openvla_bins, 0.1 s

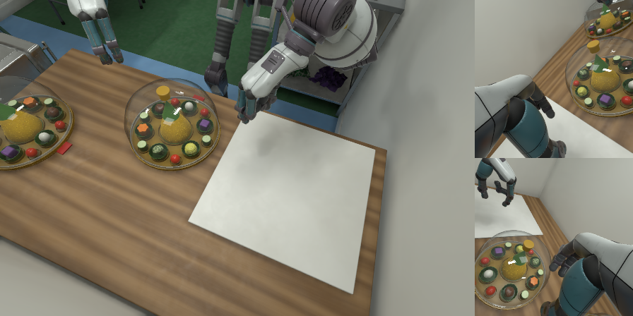R -306 -273 588, -3 50 86, 30 83 -47, 60, tips 21 18 153, 34 99 155, 9 98 154. L 47 -117 599, -3 50 87, 77 -55 34, 30, tips 21 -23 153, 22 -93 155, 8 -54 92. Base. Camera 624, 3 -50 -87

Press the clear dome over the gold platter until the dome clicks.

127 128 128 128 128 128 127 128 128 128 128 128 128 128 128 128 128 128 128 128 128 128 64 128 128 128 128 128 128 128 128 128 128 128 128
